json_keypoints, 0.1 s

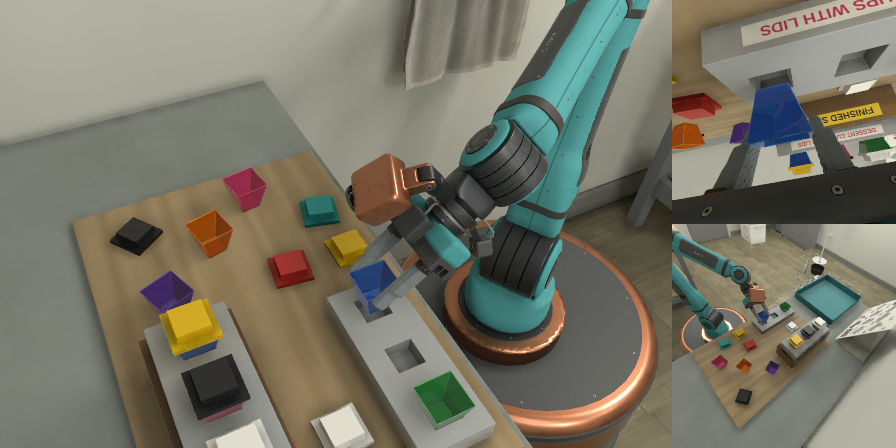R 495 168 96, 79 2 -62, -2 100 0, 51. Camera 772 639 755, -30 -63 -71, -91 42 1
{"arm": {"points": [400.8, 165.9, 170.3, 495.9, 132.5, 96.1, 494.5, 203.8, 96.4]}}

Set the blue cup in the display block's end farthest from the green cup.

{"arm": {"points": [400.4, 164.6, 153.1, 496.0, 133.7, 78.9, 494.0, 202.8, 79.7]}}
